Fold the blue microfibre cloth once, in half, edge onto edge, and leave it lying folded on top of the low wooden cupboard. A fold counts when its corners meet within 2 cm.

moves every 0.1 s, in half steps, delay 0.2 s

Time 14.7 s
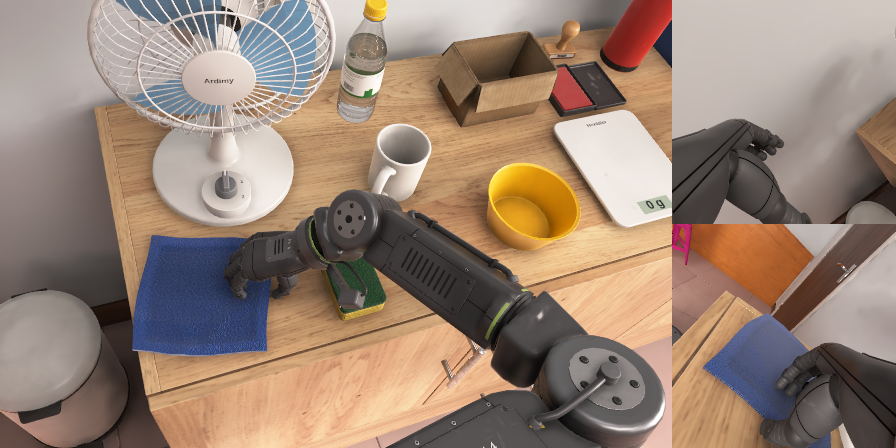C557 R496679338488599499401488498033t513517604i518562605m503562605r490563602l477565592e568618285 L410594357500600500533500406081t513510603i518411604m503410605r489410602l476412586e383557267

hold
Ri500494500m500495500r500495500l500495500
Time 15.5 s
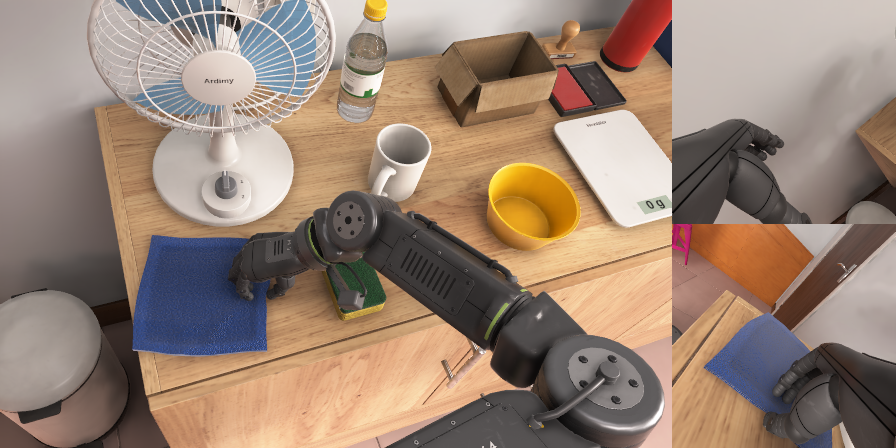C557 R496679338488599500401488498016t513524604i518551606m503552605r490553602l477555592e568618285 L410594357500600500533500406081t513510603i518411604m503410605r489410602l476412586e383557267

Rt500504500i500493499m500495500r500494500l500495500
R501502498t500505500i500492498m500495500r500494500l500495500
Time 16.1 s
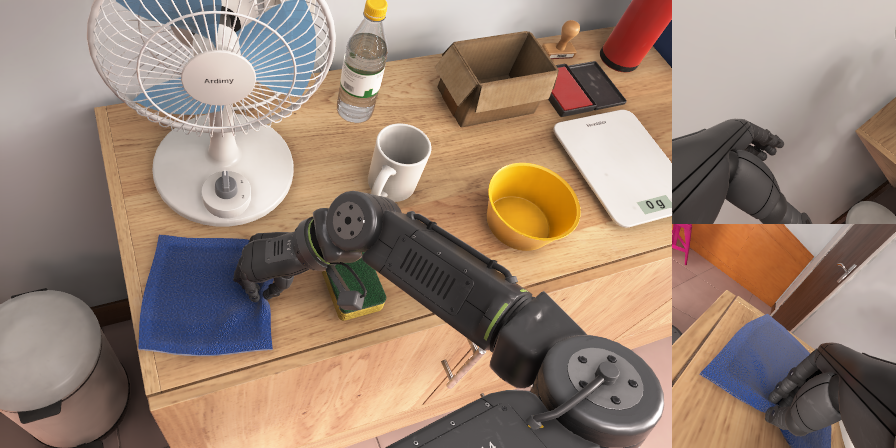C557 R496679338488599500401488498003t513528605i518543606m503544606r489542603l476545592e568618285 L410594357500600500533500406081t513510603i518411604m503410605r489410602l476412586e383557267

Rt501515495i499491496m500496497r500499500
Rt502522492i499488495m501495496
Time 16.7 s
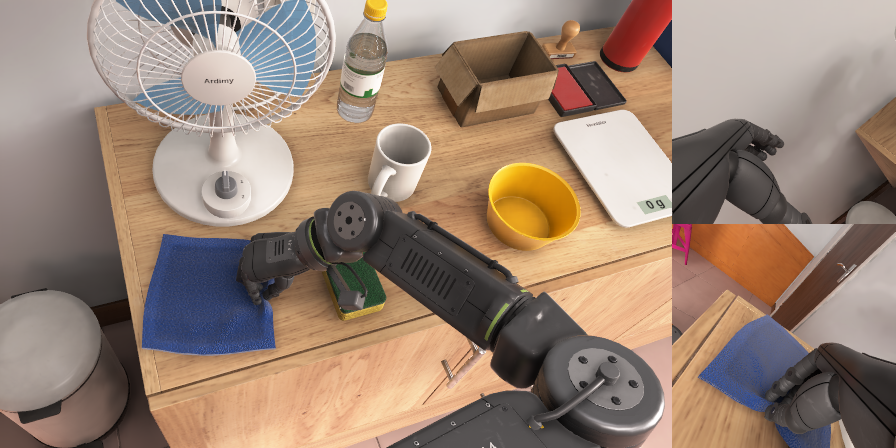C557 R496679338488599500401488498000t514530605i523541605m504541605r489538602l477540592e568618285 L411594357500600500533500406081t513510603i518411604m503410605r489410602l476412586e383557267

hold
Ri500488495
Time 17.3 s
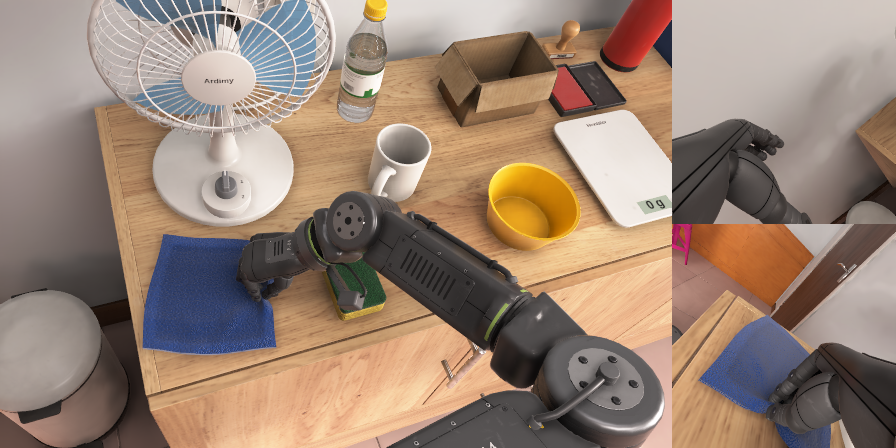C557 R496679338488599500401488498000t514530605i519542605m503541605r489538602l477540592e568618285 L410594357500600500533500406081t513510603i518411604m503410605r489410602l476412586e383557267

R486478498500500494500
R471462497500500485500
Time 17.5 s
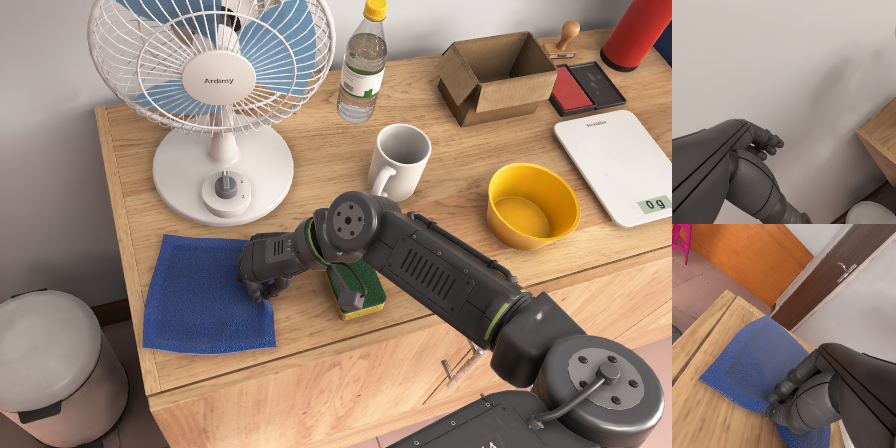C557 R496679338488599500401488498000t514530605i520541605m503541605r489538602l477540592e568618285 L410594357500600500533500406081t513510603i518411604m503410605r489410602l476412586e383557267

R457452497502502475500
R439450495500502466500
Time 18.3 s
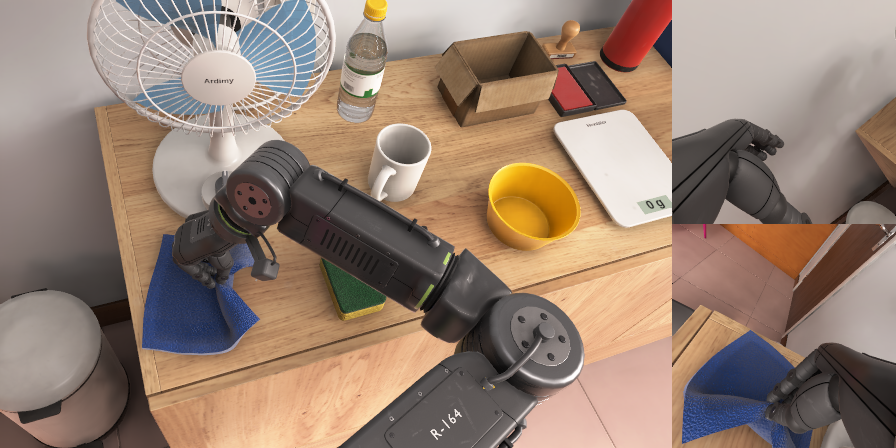C557 R480669338519598500402519499000t514530605i520541605m503540605r489538602l477540592e558627299 L410594357500600500533500406081t513510603i518411604m503410605r489410602l476412586e383557267

R430534495502502473500e423494564
R451536497e445494541
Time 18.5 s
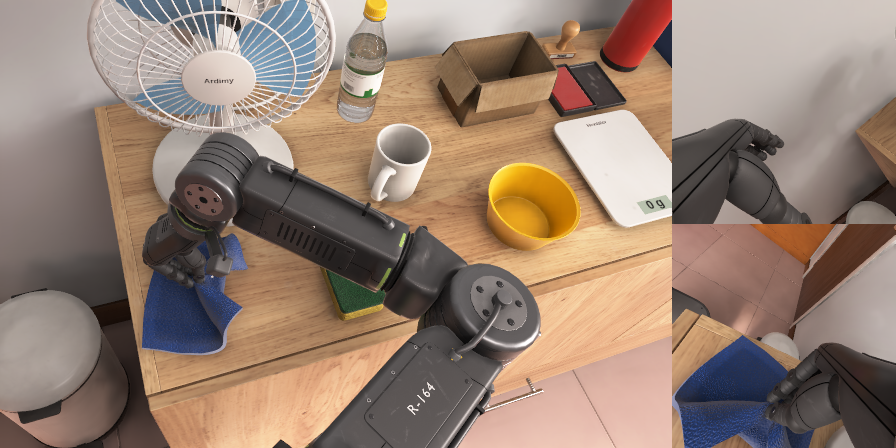C557 R473670338530595500405530499000t514530605i520541605m503540605r489538602l477540592e550629308 L410594357500600500533500406081t513510603i518411604m503410605r489410602l476412586e383557267

R468532496e465496525
R482522496e484498512
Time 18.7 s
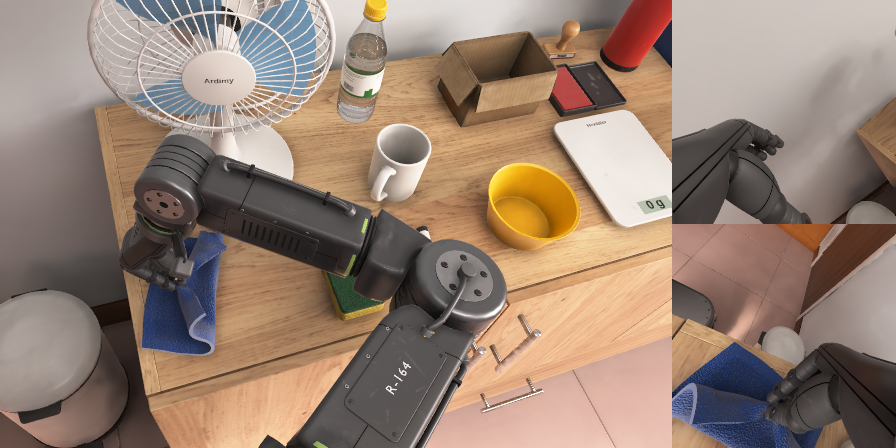C557 R467673337537593500407537500000t514530605i520541605m503540605r489538602l477540592e543629314 L410594357500600500533500406081t513510603i518411604m503410605r489410602l476412586e383557267

hold
hold
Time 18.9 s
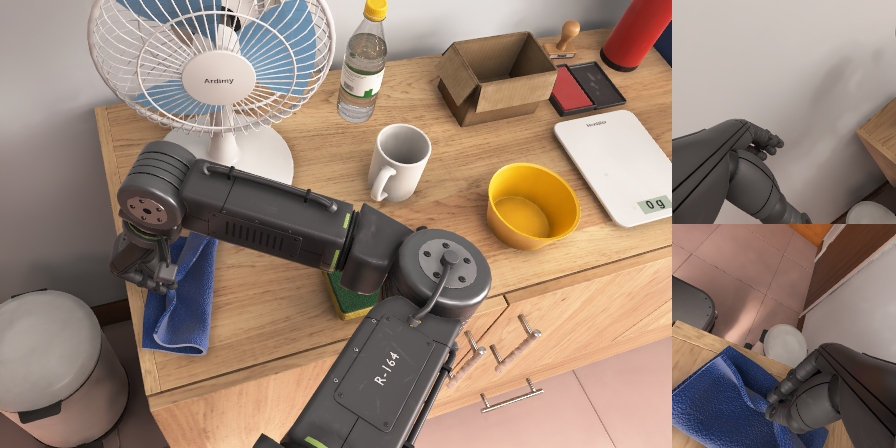C557 R465676337539592500408539500000t514530605i520541605m503540605r489538602l477540592e540628316 L410594357500600500533500406081t513510603i518411604m503410605r489410602l476412586e383557267

hold
hold
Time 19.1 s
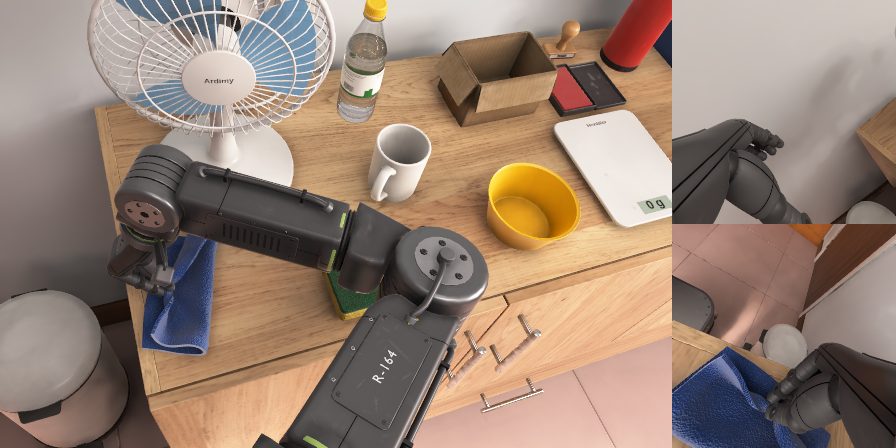C557 R464677337539592500408539501000t514530605i520541605m503540605r489538602l477540592e539628317 L410594357500600500533500406081t513510603i518411604m503410605r489410602l476412586e383557267

R499496497
R501494498t500513495i498496498m500502499r499505501l498505501e499490502
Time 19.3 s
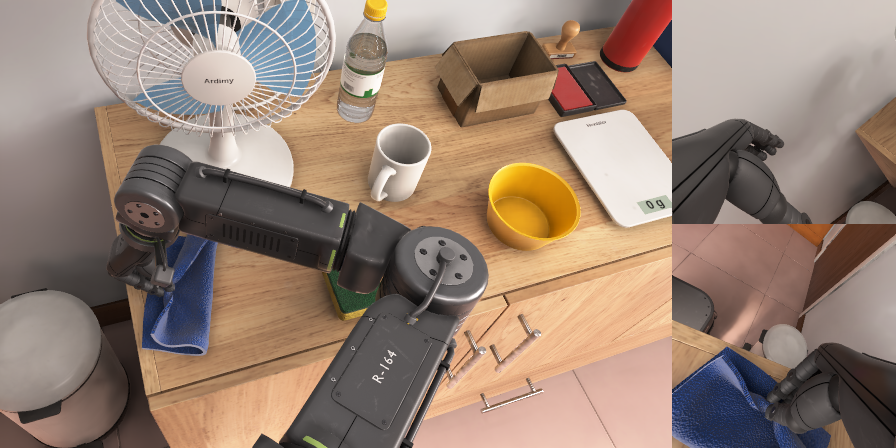C557 R464677337539592500408539501000t514530605i520541605m503540605r489538602l477540592e539628317 L410594357500600500533500406081t513510603i518411604m503410605r489410602l476412586e383557267

R501492498t499499499i499508501m500513501r499515501l497513501e501482503
R503490499t499488499i499518500m500520501r500520501l499521500e501480503
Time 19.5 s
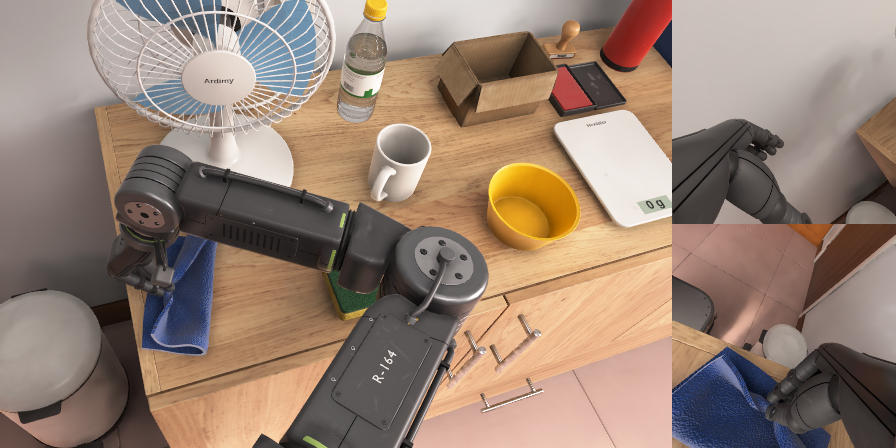C557 R464676337538592500408538500000t514530605i520541605m503540605r489538602l477540592e539628317 L410594357500600500533500406081t513510603i518411604m503410605r489410602l476412586e383557267

R503488497t499484500i499519500m501515500r500515500e499484502
R503484497i499514499m500511499r501508499e499482502
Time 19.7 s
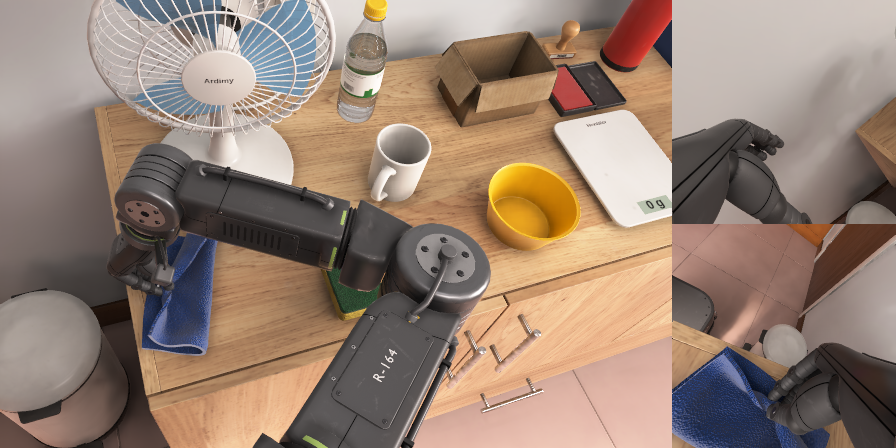C557 R464676337538592500408538500004t513531604i519546606m503548605r488547603l475548593e540627317 L410594357500600500533500406081t513510603i518411604m503410605r489410602l476412586e383557267

R503476497t500494500r501506499l502506499e501472503
R505462497499500502500t500501500i499499499m500501500r501502500l501501499e504462501
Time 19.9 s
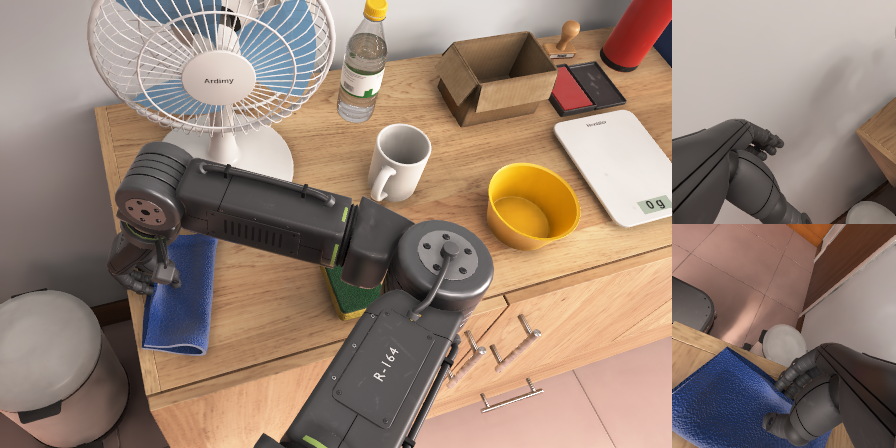C557 R465675337538592500408538500027t513519604i519559606m504558605r489557603l476560592e540625317 L410594357500600500533500406081t513510603i518411604m503410605r489410602l476412586e383557267

R513442498499498508500t500497500i500503500m500504500r500506500l501506500e525452489
R523422499501498517500t500491500i500509500m500509500r500510500l501508500e541444475
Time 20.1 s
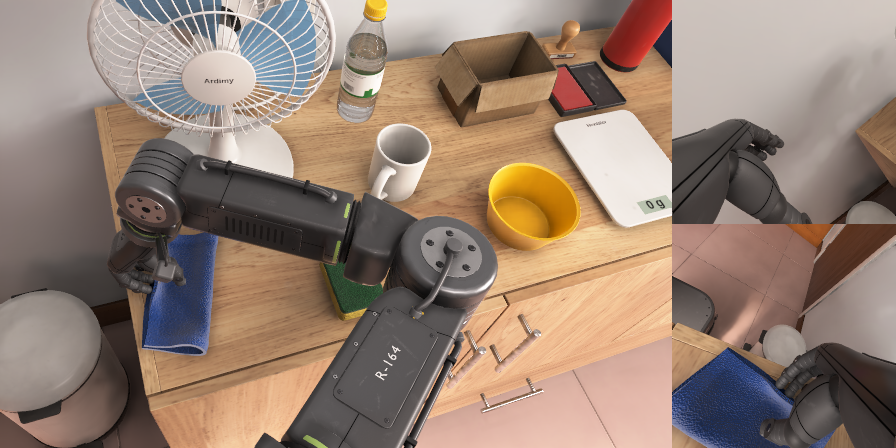C557 R465673337538592500408538500033t513516604i518562605m503562605r490560602l477563592e540623317 L410594357500600500533500406081t513510603i518411604m503410605r489410602l476412586e383557267

R539410498500500525500t500491500e560446456 Le501502504
R551404497499500529500i500505500l500504500
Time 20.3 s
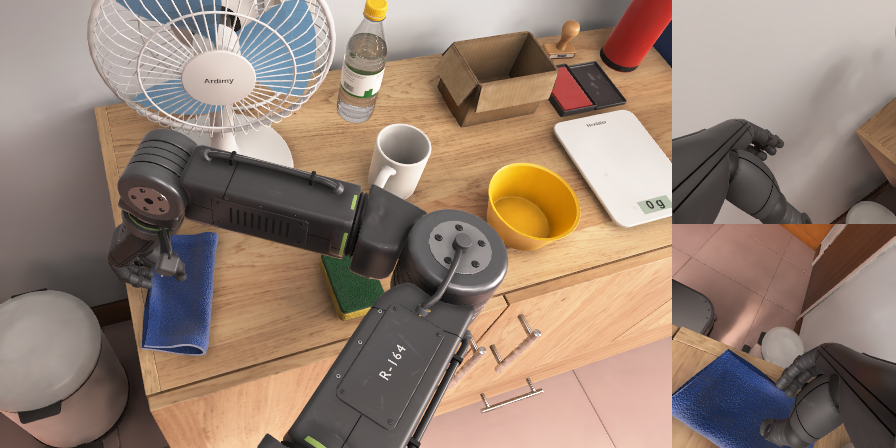C557 R466669337536593500407536500035t513516604i518563605m503563605r490563602l477566592e541620316 L410594357500600500533500406081t513510603i518411604m503410605r489410602l476412586e383557267

R559410498499500529500l499503500
R559418498500498527500
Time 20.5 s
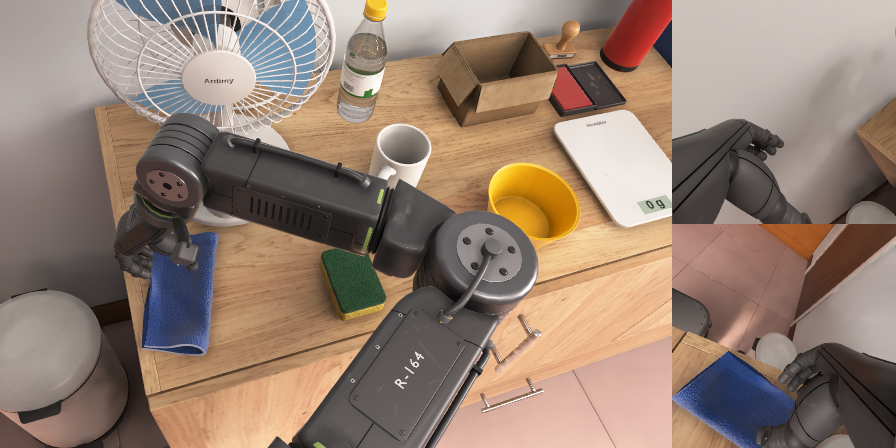C557 R469662337530596501404530500048t513509604i518570605m503570605r490570602l478570592e546615313 L410594357500600500533500406081t513510603i518411604m503410605r489410602l476412586e383557267

R551436497500500521500l500501500
R540452498499500516500
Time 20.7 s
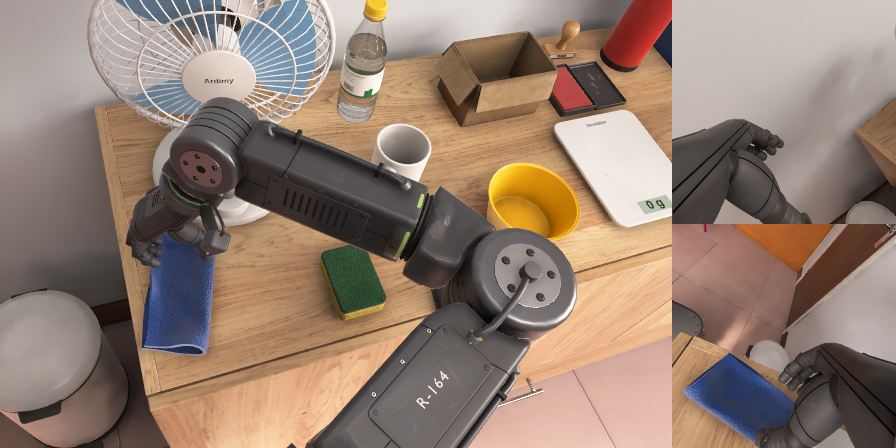C557 R474654337521598501402521500050t513508604i518570605m503571605r490571602l477572592e552613308 L411594357500600500533500406081t513510603i518411604m503410605r489410602l476412586e383557267

R526472498
hold
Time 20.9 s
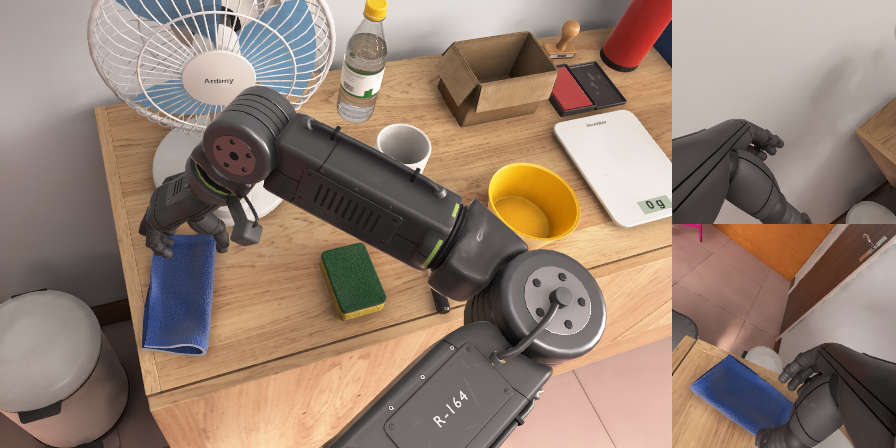C557 R478649337515599501401515499050t513508604i518570605m503571605r490571602l477573592e556612303 L411594357500600500533500406081t513510603i518411604m503410605r489410602l476412586e383557267

hold
hold
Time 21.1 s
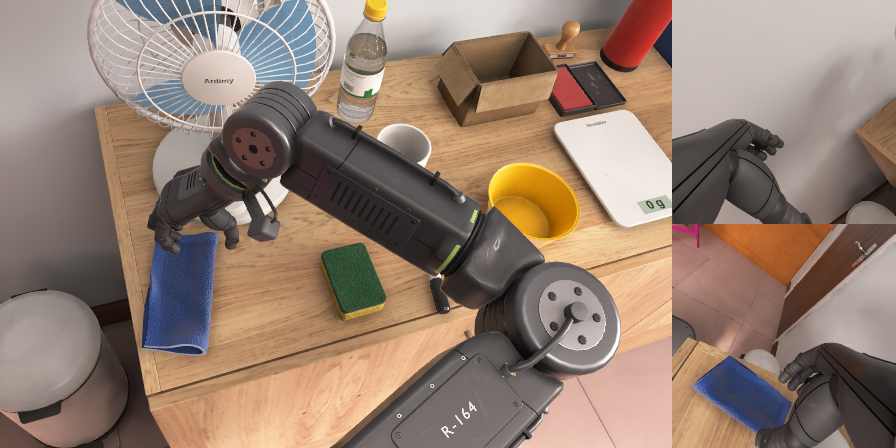C557 R480647337512599500401512500050t513508604i518570605m503571605r490571602l477573592e559612300 L410594357500600500533500406081t513510603i518411604m503410605r489410602l476412586e383557267

R499498497
hold
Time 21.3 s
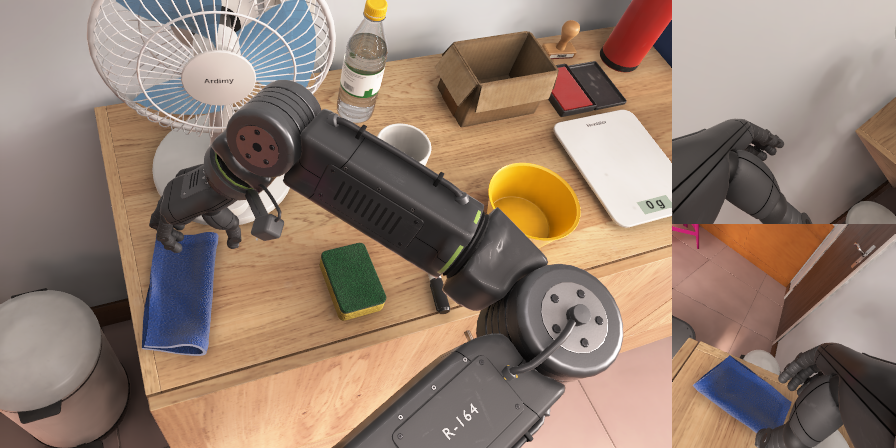C557 R480647337512599500401512499050t513508604i518570605m503571605r490571602l477573592e559612300 L410594357500600500533500406081t513510603i518411604m503410605r489410602l476412586e383557267

hold
hold
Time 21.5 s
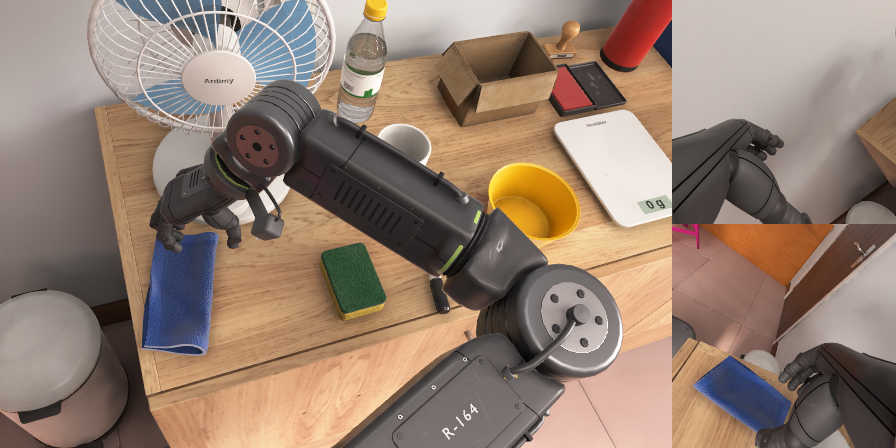C557 R480647337512599500401512499050t513508604i518570605m503571605r490571602l477573592e559612300 L410594357500600500533500406081t513510603i518411604m503410605r489410602l476412586e383557267

hold
hold
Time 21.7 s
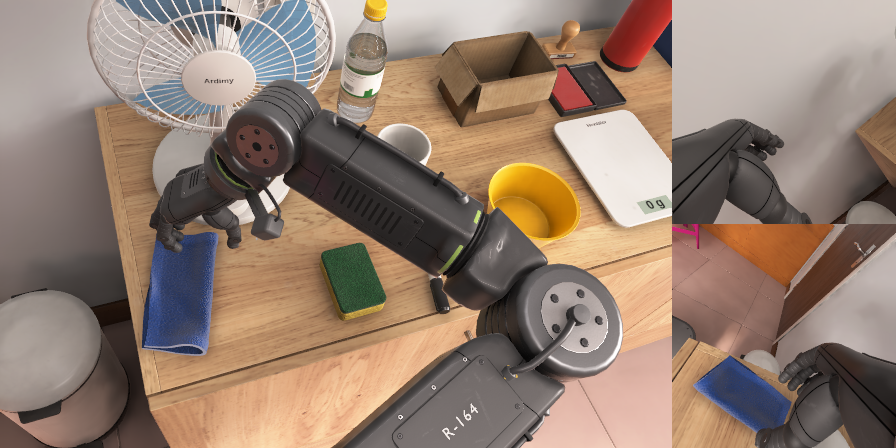C557 R480647337512599500401512500050t513508604i518570605m503571605r490571602l477573592e559612300 L410594357500600500533500406081t513510603i518411604m503410605r489410602l476412586e383557267

hold
hold
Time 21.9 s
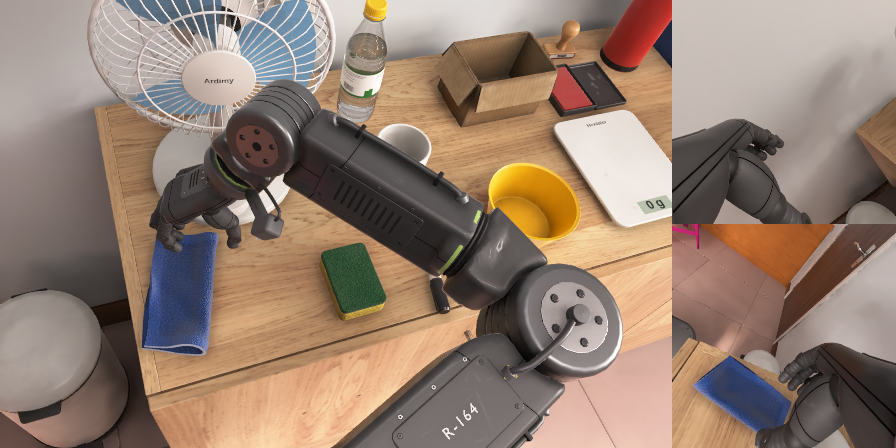C557 R480647337512599500401512500050t513508604i518570605m503571605r490571602l477573592e559612300 L410594357500600500533500406081t513510603i518411604m503410605r489410602l476412586e383557267

done
